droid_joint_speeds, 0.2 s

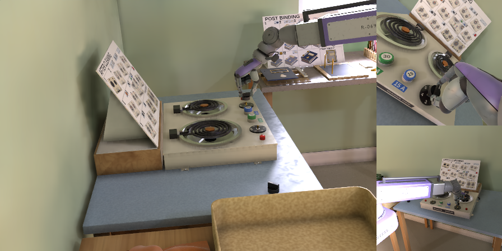R joints 29 79 65 28 -52 -49, 626 -232 111, 0 0 -100, 99 14 0, 8, tips 15 26 122, 15 66 123, 7 32 70, -8 29 64, -17 31 56. Torso joints 692. Base. Camera 661 1345 662, 11 -91 -39, -99 -9 -8

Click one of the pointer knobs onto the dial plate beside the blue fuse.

[0.00, -0.02, -0.002, 0.02, 0.03, -0.01, 1.00, 0.000, 0.000, 0.000, 0.000, 0.000, 0.000, 0.000, 0.000, 0.000, 0.000, 0.000, 0.000, 0.000, 0.000, 0.000, 0.000, 0.000, 0.000, 0.00]
